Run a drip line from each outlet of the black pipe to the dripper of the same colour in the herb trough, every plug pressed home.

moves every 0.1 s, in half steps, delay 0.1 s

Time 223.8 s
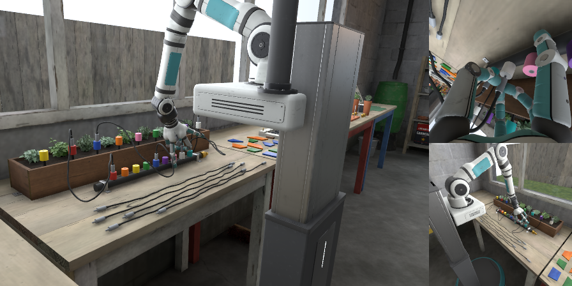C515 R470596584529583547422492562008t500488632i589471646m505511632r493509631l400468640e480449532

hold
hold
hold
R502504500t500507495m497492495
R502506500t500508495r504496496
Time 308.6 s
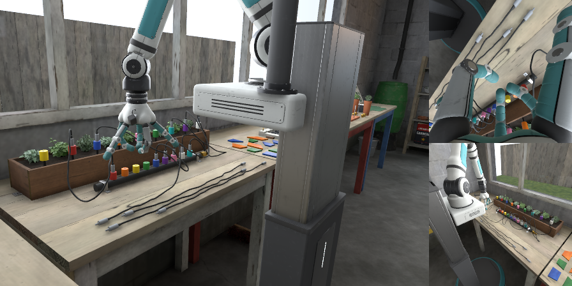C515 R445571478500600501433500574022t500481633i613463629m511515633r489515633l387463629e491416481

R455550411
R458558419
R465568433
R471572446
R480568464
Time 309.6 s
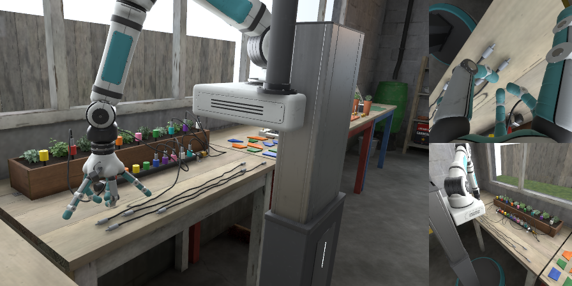C515 R430601451500600500433500574022t500481633i613463629m511515633r489515633l387463629e468443462

hold
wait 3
R502496502
hold
R504496503
hold
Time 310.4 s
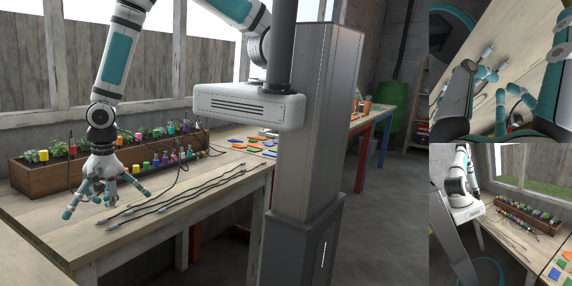C515 R430600452500600500433500574022t500481633i613463629m511515633r489515633l387463629e468443462

hold
R504512503500492500500
R508526503500482500500
R509538506500478500500
R509540506500478500500
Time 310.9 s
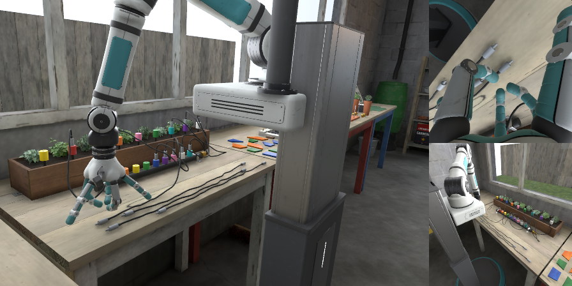C515 R431604452500600500427500568022t500481633i613463629m511515633r489515633l387463629e466445462

R509538506500480500500
R506532503498484502500
R504524503498490502500
R502516500
R496506491
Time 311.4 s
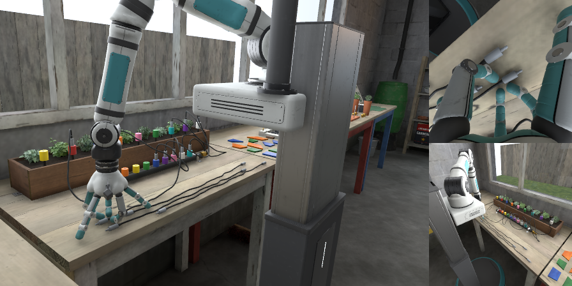C515 R432613453500600499418500557022t500481633i613463629m511515633r489515633l387463629e462453462

R491500482
R489496480
R491496484
R496496491
hold
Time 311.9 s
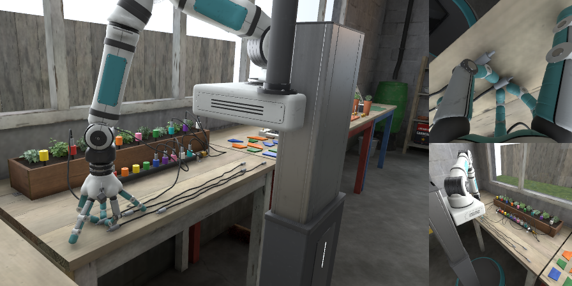C515 R429614449500600499418500557022t500481633i613463629m511515633r489515633l387463629e462455459

hold
R502498500
Rt500502500m499499500r501499500
Rt500505500m497496500r503496500
Rt500505500
Rt500505500m497496500r503496500
Rt500505500m497496500r503496500
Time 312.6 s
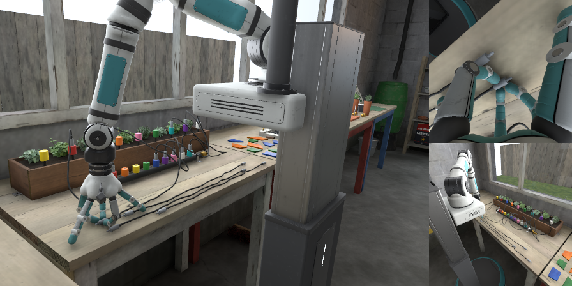C515 R429614449500600499418500557015t500485633i613463629m509513633r491513633l387463629e462455459

Rt500501499m500499499r501499499
Rt500503497i498501502m498497497r502497497l502501502
Rt500507493i494502505m496495494r504495494l506502505
Rt500509493m495493494r504493494
Ri494502505m496494495r504494495l506502505
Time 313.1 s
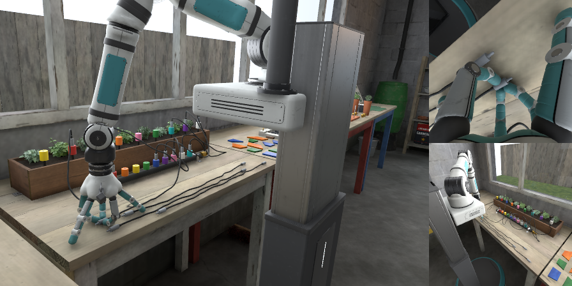C515 R429614449500600499418500557011t500487632i610464632m508511632r492511632l390464632e462455459

Ri494502505l506502505
Ri494502505l506502505
R502494500i494502504l506502505
R502482500i494502504l506502505
R504466503i494502504m497494496r503494496l506502504
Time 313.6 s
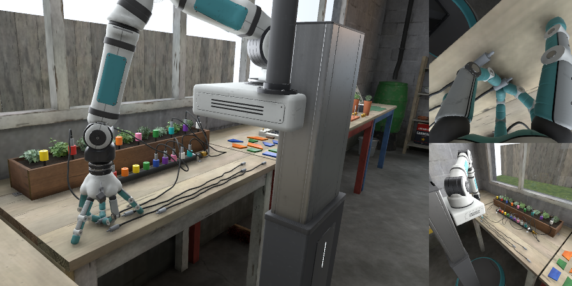C515 R429613449500600499418501557010t500488632i602467638m507511632r493511632l396466637e462455459

R506446509i494502504l505502504
R509430516i493502504l503501502
R512414525i493502504l503501502
R516406533i495502503l500500499
R520410548i496502502
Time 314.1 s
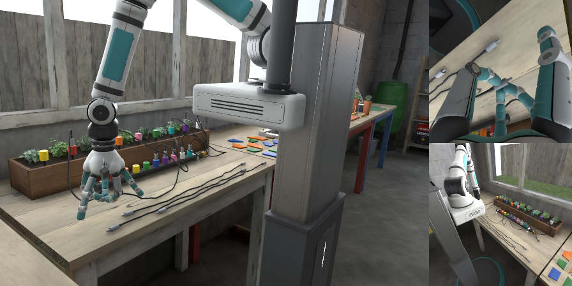C515 R430596453500600499418500557010t500488632i593470643m507511632r492511632l404469643e469441463

R525418562502502498500
R528426572
R528434578
R530440583500500500500
R531444585500502500500
